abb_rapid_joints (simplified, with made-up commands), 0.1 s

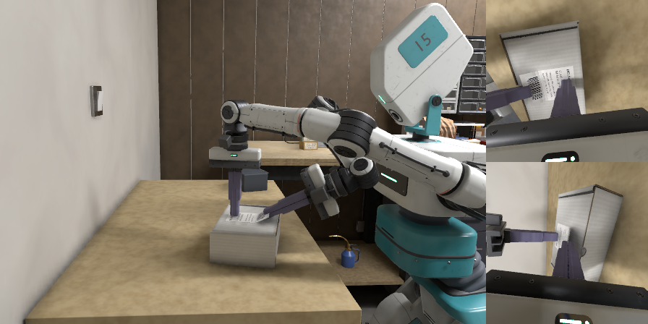R joints 121 -12 -107 103 -115 99 36, 483 56 100, 86 -22 -46, -45 9 -89, 0. L joints 115 -1 -112 43 -57 94 -61, 572 37 98, 0 0 -100, 98 -19 0, 0. Torso joints 195. Base. Camera 603 1004 404, -5 -98 -18, -100 5 2
T_ROB_R: MoveAbsJ [120.9,-12.5,-106.8,102.9,-114.9,99.4,35.9], v10, fine, tool0;
T_ROB_R: g_MoveTo 0.2;
T_ROB_L: MoveAbsJ [115.0,-1.2,-112.3,42.5,-56.8,94.5,-60.7], v10, fine, tool0;
T_ROB_L: g_MoveTo 0.0;
Set_torso [195.4];
Set_base [0.0,0.0,0.0];

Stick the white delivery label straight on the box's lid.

T_ROB_R: MoveAbsJ [120.8,-12.4,-106.6,102.7,-114.6,99.3,35.4], v20, fine, tool0;
T_ROB_R: g_MoveTo 15.2;
T_ROB_L: MoveAbsJ [114.4,-0.6,-112.3,43.9,-57.1,93.2,-60.2], v80, fine, tool0;
Set_base [-0.1,0.0,0.0];
